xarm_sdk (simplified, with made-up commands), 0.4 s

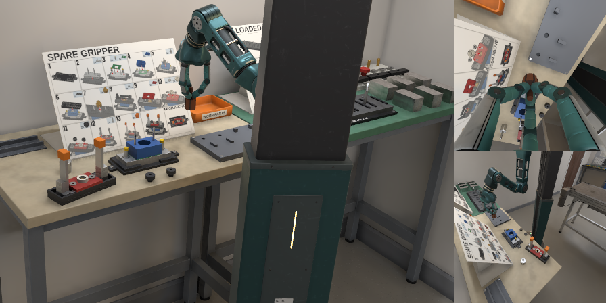R 331 210 166, -1 0 -100, -94 -35 1, 4, tips 0 -10 152, 8 5 152, -9 5 152. Base. Camera -1447 372 821, 90 -14 -42, -12 -99 8
arm.set_servo_cartesian([331.1, 209.9, 165.7, 179.6, 0.2, -69.3])
arm.set_gripper_position(23)
arm.move_thumb(0.0, -10.4, 151.9)
arm.move_index(8.4, 4.9, 151.9)
arm.move_middle(-9.4, 5.4, 152.3)
base.move(0.0, 0.0, 0.0)

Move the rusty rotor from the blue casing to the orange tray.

arm.set_servo_cartesian([404.7, 142.3, 160.9, 180.2, 0.2, -74.9])
arm.set_gripper_position(15)
arm.move_thumb(0.0, 4.7, 143.5)
arm.move_index(-10.8, -5.7, 138.6)
arm.move_middle(10.0, -6.2, 138.9)
